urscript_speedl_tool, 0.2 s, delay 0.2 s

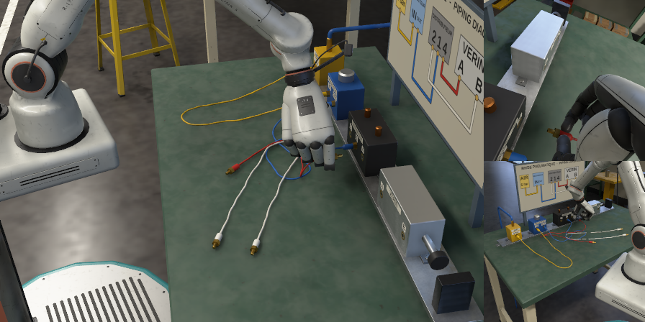R 162 877 1215, 23 95 19, 1 19 -98, 0, tips 24 52 154, 26 79 157, 9 64 89, -14 61 79, -31 59 72. Base. Camera 1778, -2 58 81, 100 4 0

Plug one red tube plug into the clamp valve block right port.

speedl(in_tool([0.058, -0.006, 0.018, 0.01, -0.06, -0.02]), a=5)
rq_move(255)
set_thumb([0.000, 0.000, 0.000])
set_index([0.000, 0.000, 0.000])
set_middle([0.000, 0.000, 0.000])
set_ring([0.000, 0.000, 0.000])
set_little([0.000, 0.000, 0.000])
set_base([0.000, 0.000, 0.00])
